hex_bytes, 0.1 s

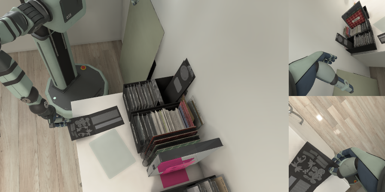R -253 1002 400, 76 62 19, -60 79 -14, 15, tips 13 25 104, 20 54 105, 5 53 105, -8 34 55. L -10 606 843, 0 100 0, -87 0 49, 81, tips 13 10 103, 18 -89 104, 3 -89 105, -11 -90 102. Camera 1031, 11 86 49, 99 -12 0

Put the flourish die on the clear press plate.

80280D7857C77EF7EAD03800800800800800800800800800800800800800800800800800800000800800800800800800800800800800800800
